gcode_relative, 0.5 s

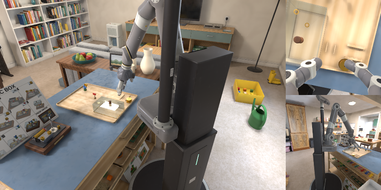R 440 118 929, 21 14 -97, 69 -73 4, 47, tips 0 -36 176, 30 125 157, 0 34 178, -30 124 157. Base. Camera -539 561 1566, 72 -45 -54, -53 -85 0

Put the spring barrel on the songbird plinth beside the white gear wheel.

G91 G1 X6.8 Y-52.6 Z-49.5 A1.6 B1.6 C-8.0 S47.3
